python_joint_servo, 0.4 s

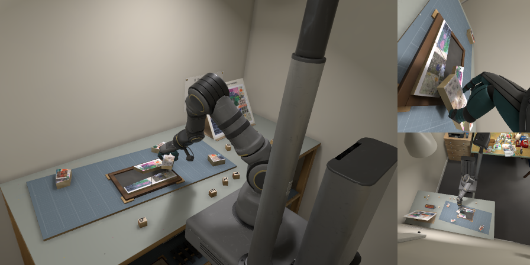R joints -35 40 -45 121 -57 -37 20, 525 -15 77, 32 -32 -89, 70 71 0, 28, tips 13 10 104, 13 65 105, 5 37 56. Torso joints 591. Base. Camera -281 602 738, 64 -62 -46, -67 -74 7
arm.servo_j([-0.614, 0.691, -0.792, 2.111, -1.003, -0.644, 0.347])
arm.gripper.move(0.028)
arm.move_thumb(0.013, 0.010, 0.104)
arm.move_index(0.013, 0.065, 0.105)
arm.move_middle(0.005, 0.037, 0.056)
torso.move(0.591)
base.move(0.000, 0.000, 0.000)

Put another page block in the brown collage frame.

arm.servo_j([-0.942, 0.926, -0.718, 1.640, -0.372, 0.297, 0.681])
arm.gripper.move(0.012)
arm.move_thumb(0.013, 0.024, 0.103)
arm.move_index(0.014, 0.052, 0.103)
arm.move_middle(0.005, 0.037, 0.054)
